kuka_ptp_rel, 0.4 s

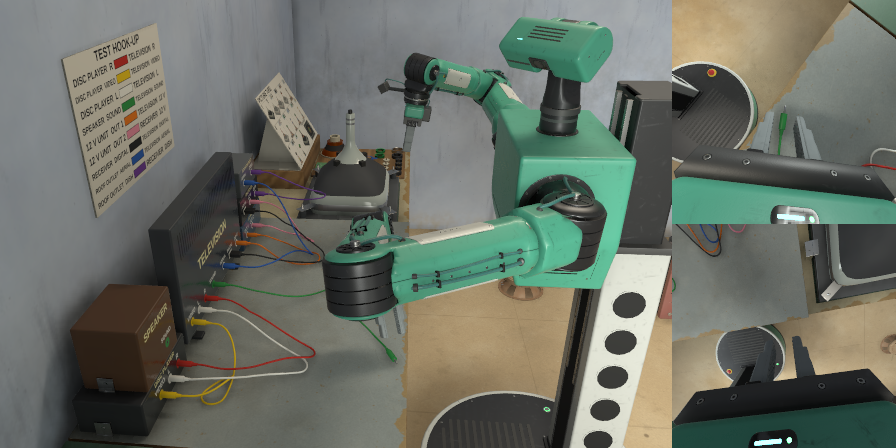R joints 133 87 -103 139 -72 102 -126, 350 -371 268, 15 0 -99, -1 -100 0, 23. L joints 93 35 -108 127 97 -101 -151, 368 196 67, -23 44 -87, 89 45 0, 28. Torso joints 532. Base. Camera 350 1207 809, 11 -89 -44, -99 -12 -2

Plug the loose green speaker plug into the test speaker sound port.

R: PTP_REL {A1 0.01, A2 0.07, A3 0.01, A4 0.03, A5 -0.01, A6 0.01, A7 -0.02}
L: PTP_REL {A1 -4.47, A2 -0.59, A3 -2.81, A4 -2.14, A5 -5.85, A6 2.41, A7 -0.48}
